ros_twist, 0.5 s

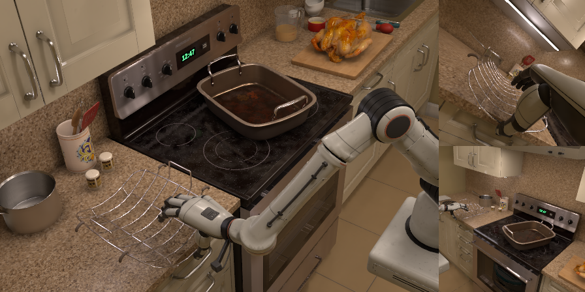R 632 448 55, 57 -2 -82, 82 -2 57, 122, tips 21 -7 176, 30 136 178, 6 136 178, -18 137 173, -39 137 151. Camera -126 1177 1126, 51 -62 -59, -80 -60 -5

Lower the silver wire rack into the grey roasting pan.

twist: {linear: {x: 0.037, y: -0.002, z: -0.004}, angular: {x: 0.00, y: 0.00, z: 0.00}}
gripper: {position: 0.113}
thumb: {thumb_x: 0.001, thumb_y: 0.007, thumb_z: 0.002}
index: {index_x: 0.000, index_y: 0.000, index_z: 0.000}
middle: {middle_x: 0.000, middle_y: 0.000, middle_z: 0.000}
ring: {ring_x: 0.000, ring_y: 0.000, ring_z: 0.000}
little: {little_x: 0.000, little_y: 0.000, little_z: 0.000}
